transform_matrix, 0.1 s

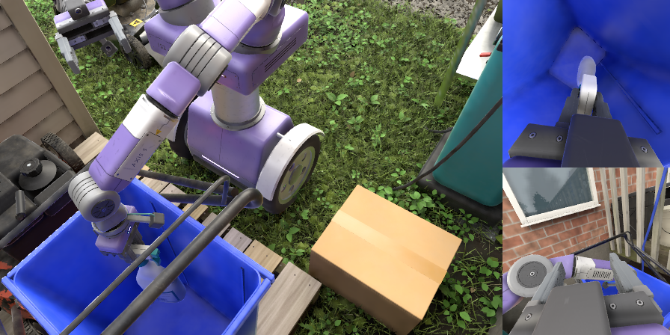R 449 131 963, 43 90 0, 90 -43 -6, 82. L 617 226 577, 2 2 -100, -89 -46 -2, 28. Camera 707 697 1362, -43 -41 -80, -61 79 -7
right matrix: 0.056 0.901 0.429 0.449 -0.024 -0.429 0.903 0.131 0.998 -0.061 -0.002 0.963; gripper: 0.082
left matrix: 0.457 -0.889 0.017 0.617 -0.889 -0.457 0.020 0.226 -0.010 -0.024 -1.000 0.577; gripper: 0.028

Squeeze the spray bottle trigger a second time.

right matrix: 0.055 0.902 0.429 0.449 -0.025 -0.428 0.903 0.131 0.998 -0.060 -0.001 0.963
left matrix: 0.402 -0.915 0.023 0.612 -0.916 -0.401 0.022 0.221 -0.011 -0.030 -0.999 0.534; gripper: 0.000
